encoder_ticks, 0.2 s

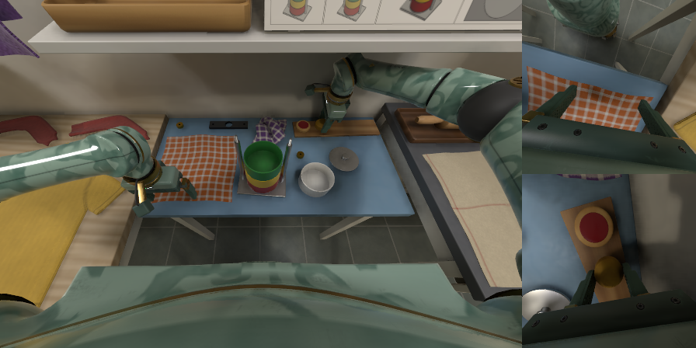R joints 92 30 -100 64 -118 81 -76, 633 -235 30, 11 0 -99, 99 -1 11, 48. L joints 66 64 -78 135 100 -106 106, 345 249 45, -1 0 -100, -5 100 0, 110. Torso joints 268. Base. Camera 161 0 505, 48 0 -88, -1 -100 0
3090,2384,914,2775,704,2975,1182,48,2799,2775,1166,3585,3186,844,3259,110,268,0,0,2048

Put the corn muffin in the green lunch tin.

3104,2394,912,2797,704,2987,1187,45,2799,2775,1166,3585,3186,844,3259,110,268,0,0,2048
